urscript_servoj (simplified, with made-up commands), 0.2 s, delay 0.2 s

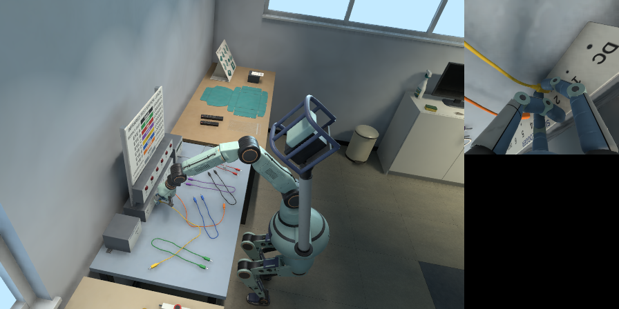R joints -14 27 81 -20 36 26, 644 121 41, 43 -5 -90, 90 3 43, 17, tips 0 26 105, 12 1 143, -11 0 143. Torso joints 104. Base. Camera 211 1174 1236, 6 -79 -61, -98 -16 10
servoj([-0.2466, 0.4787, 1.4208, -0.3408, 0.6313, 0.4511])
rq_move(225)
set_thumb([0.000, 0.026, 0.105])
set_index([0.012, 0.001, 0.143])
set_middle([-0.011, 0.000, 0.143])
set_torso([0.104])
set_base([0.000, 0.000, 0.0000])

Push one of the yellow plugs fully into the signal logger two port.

servoj([-0.2072, 0.4718, 1.4331, -0.1737, 0.5756, 0.3248])
rq_move(252)
set_index([0.001, 0.002, 0.139])
set_middle([0.001, 0.002, 0.138])
set_base([0.000, 0.000, 0.0002])
